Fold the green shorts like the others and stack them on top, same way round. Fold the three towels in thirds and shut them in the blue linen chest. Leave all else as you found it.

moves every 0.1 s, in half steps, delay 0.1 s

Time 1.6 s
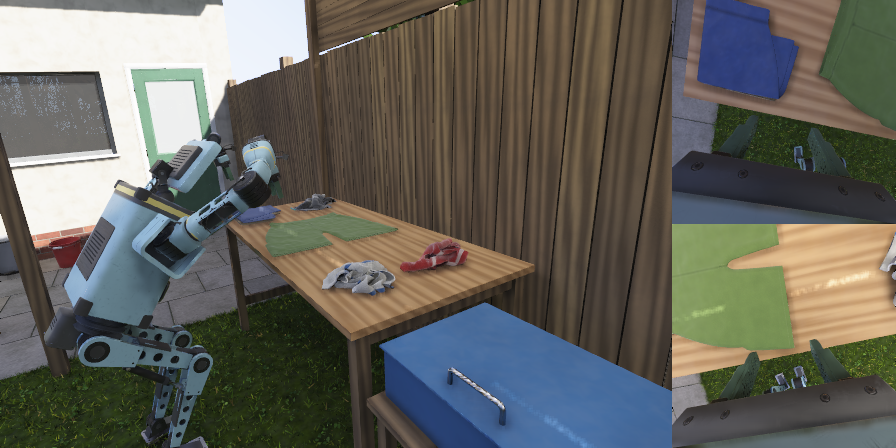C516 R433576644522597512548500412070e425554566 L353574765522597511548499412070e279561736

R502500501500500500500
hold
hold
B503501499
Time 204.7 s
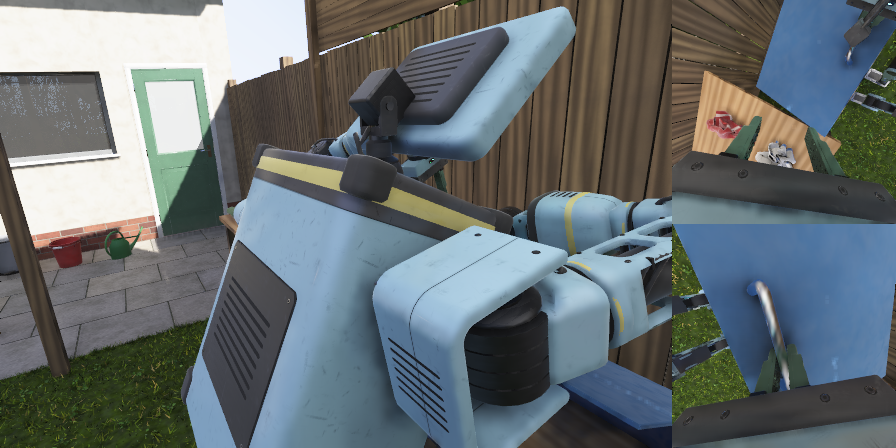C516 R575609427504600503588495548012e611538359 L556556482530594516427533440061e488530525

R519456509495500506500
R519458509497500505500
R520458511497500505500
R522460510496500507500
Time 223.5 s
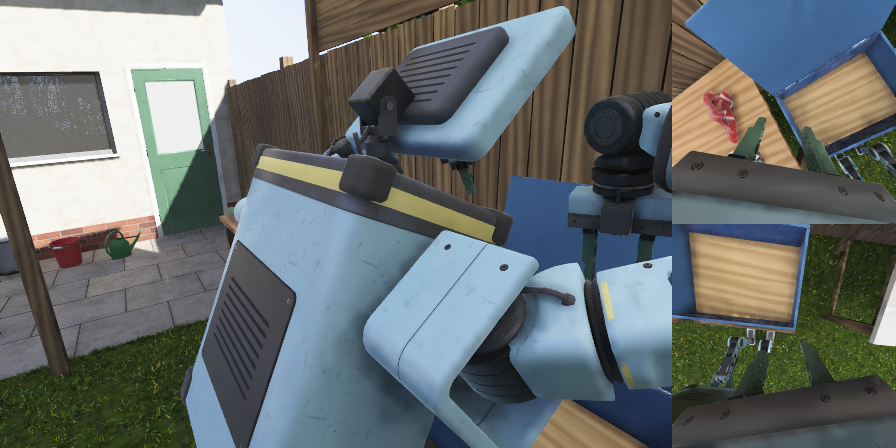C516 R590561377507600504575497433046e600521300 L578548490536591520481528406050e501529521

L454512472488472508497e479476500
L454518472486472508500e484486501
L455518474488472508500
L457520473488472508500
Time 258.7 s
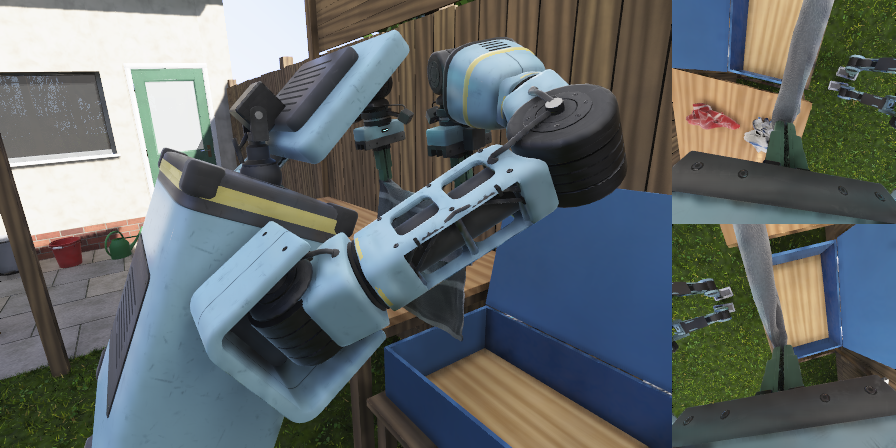C516 R556539429512599507587486547003e555510354 L528539482513599506413514453003e463511526

B517463499
B516463499
B516464500
B516465500
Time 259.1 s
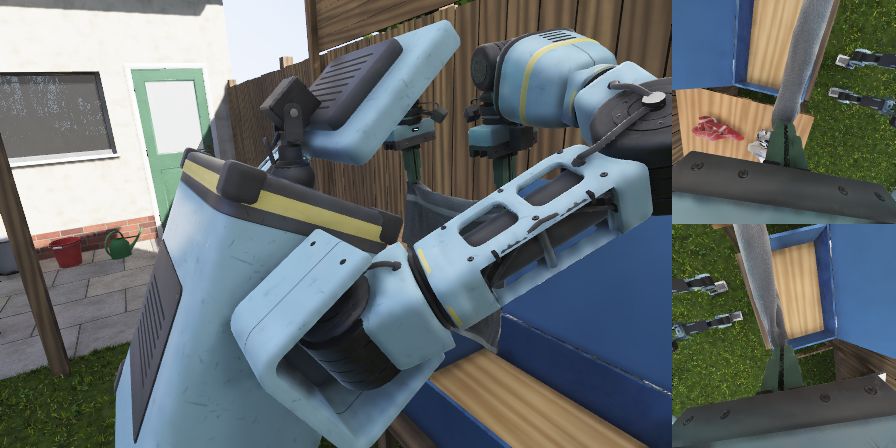C516 R571539418512599507587486547003e570510342 L543539471512599506413514453003e478511515

B515466500
B514468500
B513470500
B512473500
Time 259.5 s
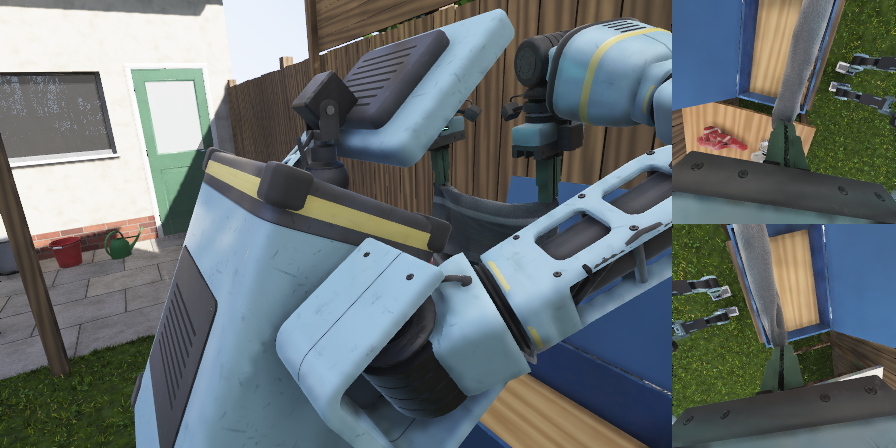C516 R582539409512599507587486547003e583510332 L554539462512599507413514453003e491511505

B511477500
B509480499
B507484499
B505488500
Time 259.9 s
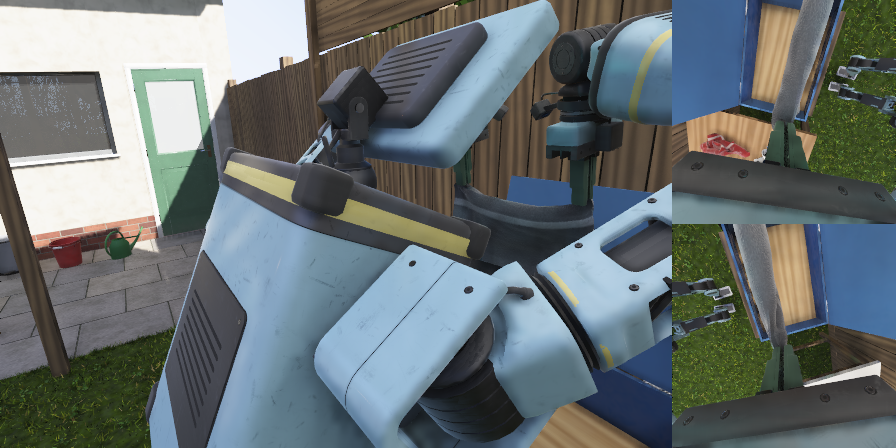C516 R593539401512599507587486547003e592510325 L564539454512599506413514453003e501511498

B504492500
B502496500
hold
hold
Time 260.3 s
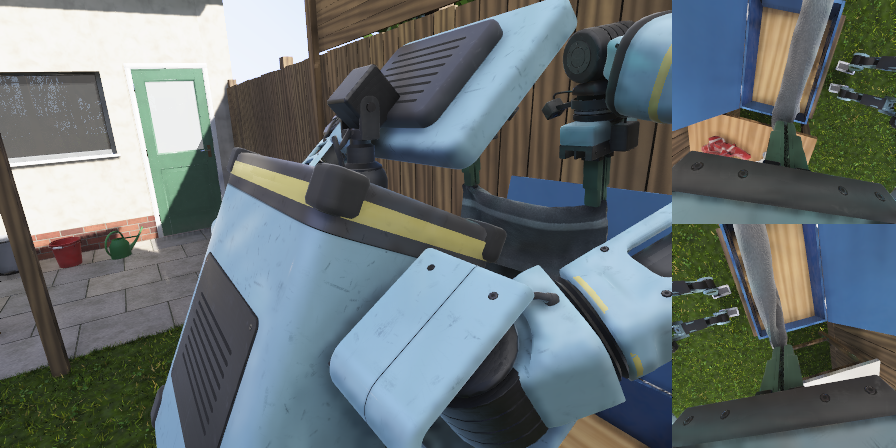C516 R595539399512599507587486547003e595510322 L567539452512599507413514453003e504511495

hold
hold
hold
hold
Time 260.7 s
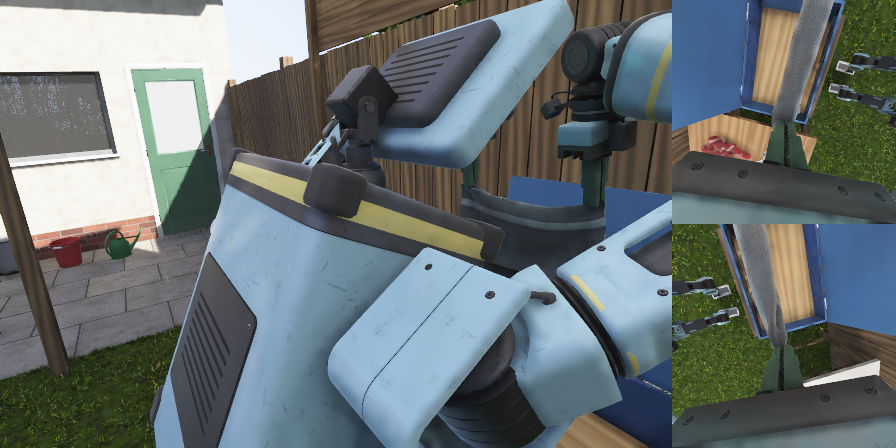C516 R595539399512599507587486547003e595510322 L567539452513599506413514453003e504511495

hold
hold
hold
hold
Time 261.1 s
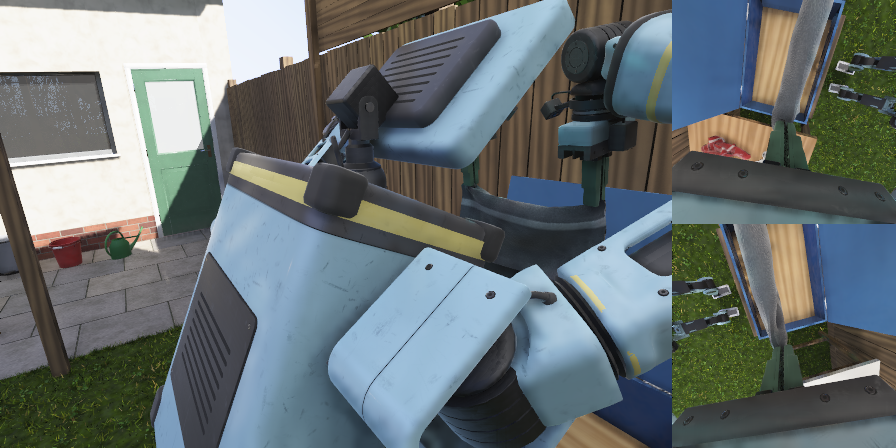C516 R595539399512599507587486547003e595510322 L567539452513599506413514453003e504511495

hold
hold
hold
hold
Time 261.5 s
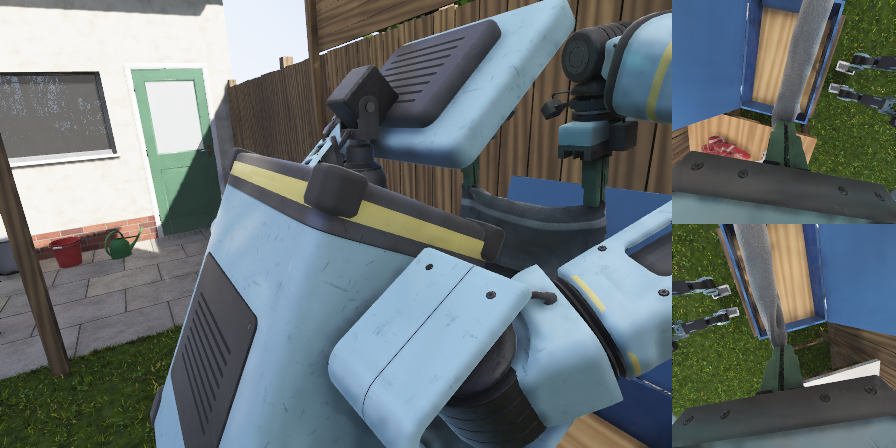C516 R595539399512599507587486547003e595510322 L567539452513599506413514453003e504511495

hold
hold
hold
hold
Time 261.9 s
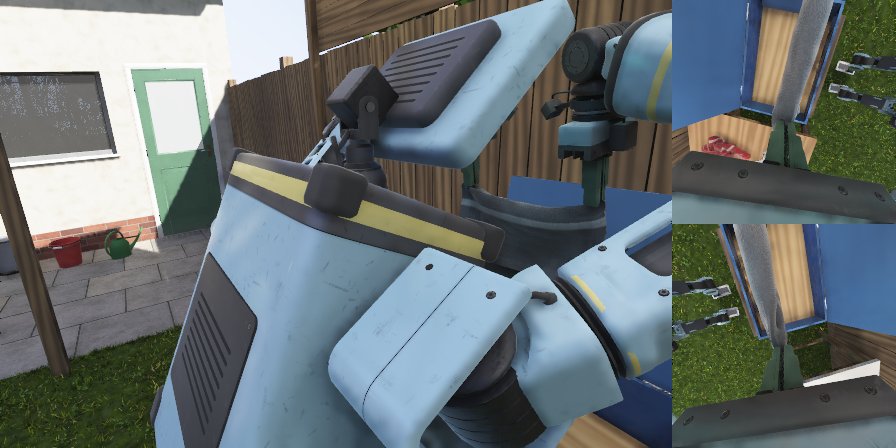C516 R595539399512599507587486547003e595510322 L567539452513599506413514453003e504511495

hold
hold
hold
hold
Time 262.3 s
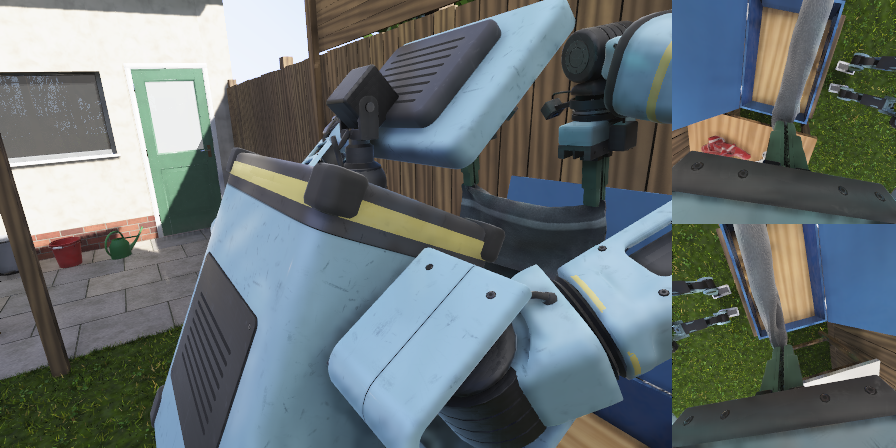C516 R595539399512599507587486547003e595510322 L567539452513599506413514453003e504511495

hold
hold
hold
R497522503 L495522504
R493546504 L492546507
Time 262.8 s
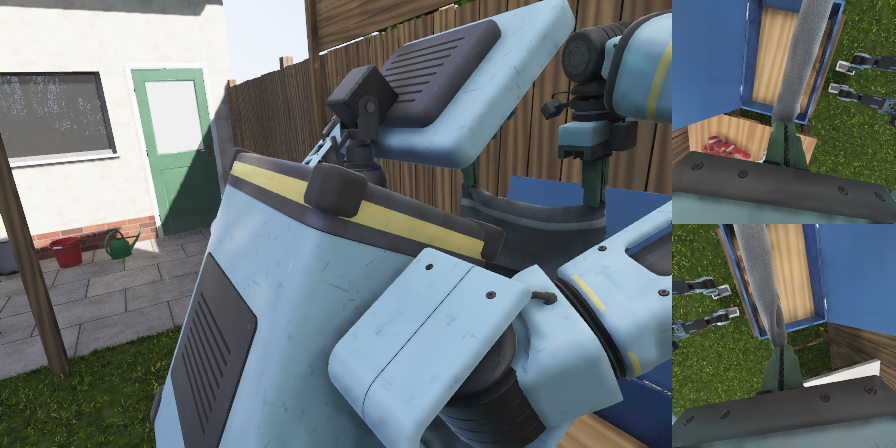C516 R595539399512599507587486547003e595510322 L567539452513599506413514453003e504511495

R493554506 L492554509
R495552506 L492552507
R495550506 L492550507
R493550506e508516498 L493548506e490520516
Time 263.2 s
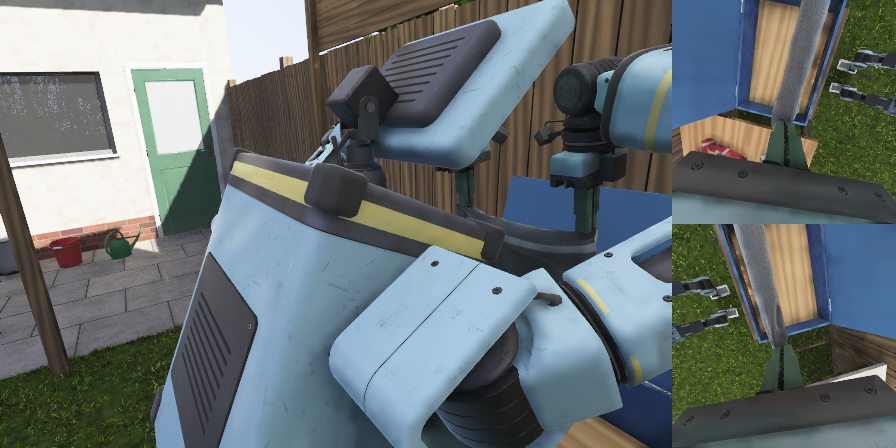C516 R593551400512599507587486547003e598515322 L565551454513599506413514453003e502517499

R495550506e508514498 L493548506e489518514
R495548504 L493548506e490520516
R497546503 L495548506
R497548505 L496548507
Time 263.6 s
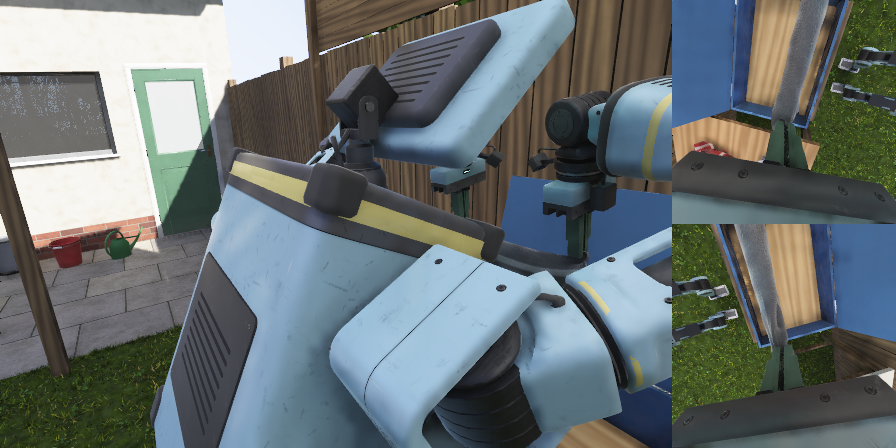C516 R592562401512599507587486547003e600518322 L563562455513599506413514453003e501522503

R497546505 L495546506
R497546503 L495544506
R499544502 L497544505499500498500
R499544502 L497544505
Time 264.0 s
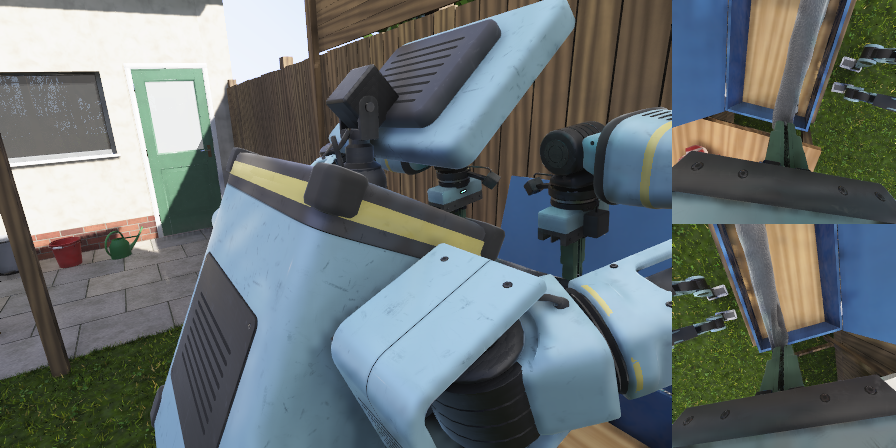C516 R592571402512599507587486547003e602523323 L562571456513599506413514453003e500527505

R499544502e504512501 L497544503
R499542502502500499500 L499542502
R499540502 L499542502
R498544501 L499542502e499516504
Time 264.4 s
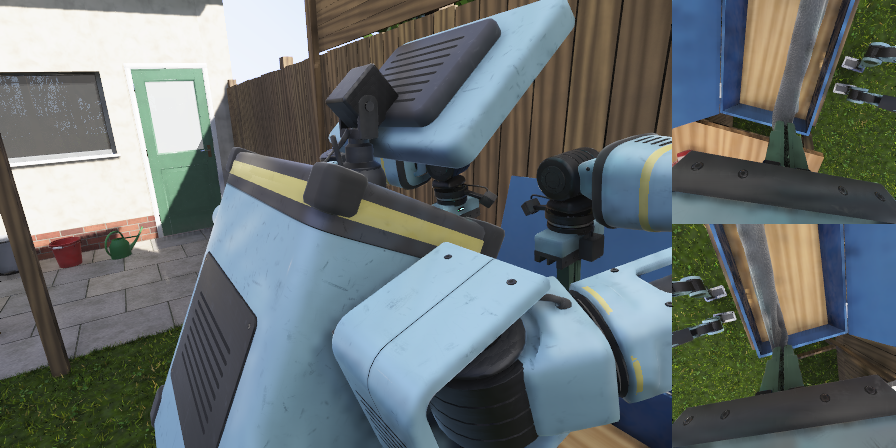C516 R591581403512599507587486547003e603527323 L562581457513599506413515453003e499532507

R499542502 L501542502e501512504
R501540502 L501540502502498499500
R502540501 L500540500
R502542501 L502542501500500500500
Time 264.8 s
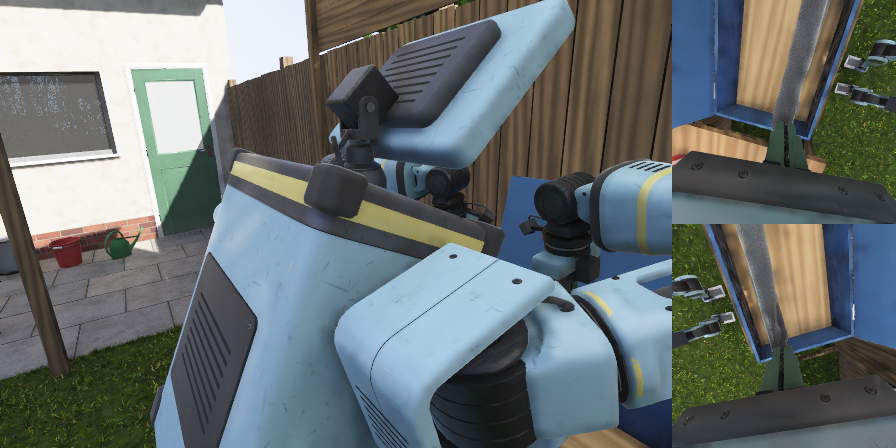C516 R591591403512599508587486547003e604532324 L562591458513599507413515453003e499536508

R504540501 L505538503
R507538502 L507538504
R509534503 L510536505
R511530507 L510532505
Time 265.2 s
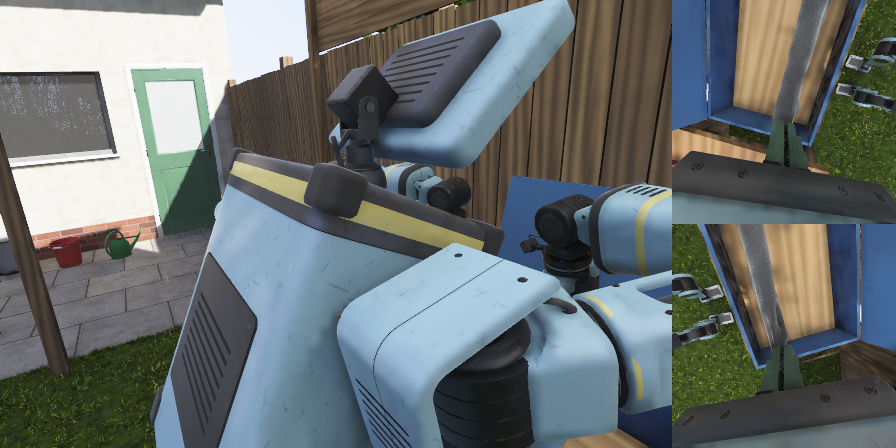C516 R592599404512599508587486547003e606537325 L563599458513599507413515453003e500541509

R516526510e502508506 L515526508501500498500
R522522510501500498500 L520520511
R514512506 L515510508
R505504503
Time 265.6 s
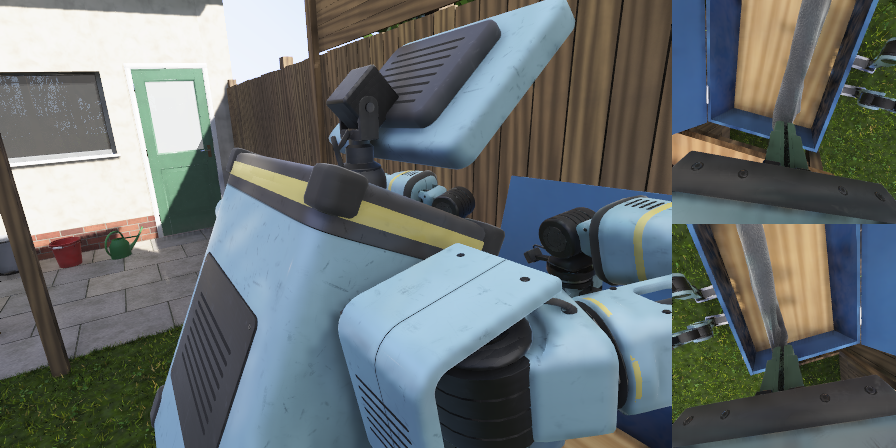C516 R596606406513599508587485547003e606540326 L566606460514599507413516453003e502544508

L500500500
hold
hold
hold
